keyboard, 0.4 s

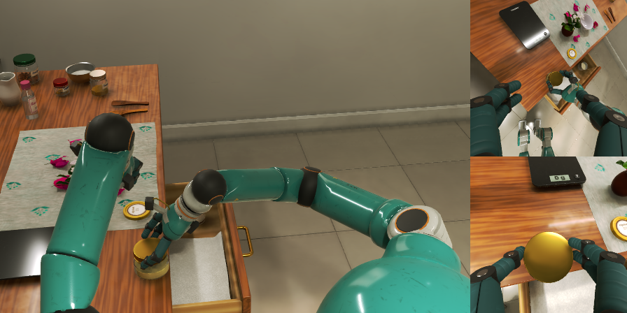R -199 934 1041, -61 79 9, 2 -10 100, 68, tips 0 -44 146, 12 38 146, -12 43 147. L -228 695 911, -15 87 47, 57 -31 76, 86, tips 0 52 145, 12 -51 147, -12 -51 147. Camera 1118, 0 55 83, 100 1 0

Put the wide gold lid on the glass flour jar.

R> d1 r1 z7 thumb 0 -5 0 index 0 5 0 middle 0 5 0 L> d2 f10 w11 k2 q3 l2
